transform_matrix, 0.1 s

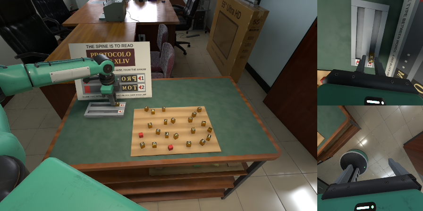R 403 -413 325, 0 0 -100, 0 -100 0, 110. L 553 489 58, 0 0 -100, 92 40 0, 26. Base. Head 25 45. Camera 127 35 601, 64 30 -71, 42 -91 0
right matrix: 1.000 0.000 -0.002 0.403 0.000 -1.000 0.000 -0.413 -0.002 0.000 -1.000 0.325; gripper: 0.110
left matrix: -0.397 0.918 0.003 0.553 0.918 0.397 0.002 0.489 0.001 0.004 -1.000 0.058; gripper: 0.026
base: 0.000 0.000 0.000
head: 0.437 0.783

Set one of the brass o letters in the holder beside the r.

right matrix: 1.000 0.000 -0.001 0.404 0.000 -1.000 0.001 -0.413 -0.001 -0.001 -1.000 0.325
left matrix: -0.194 0.981 -0.002 0.546 0.981 0.194 0.000 0.449 0.000 -0.002 -1.000 0.064
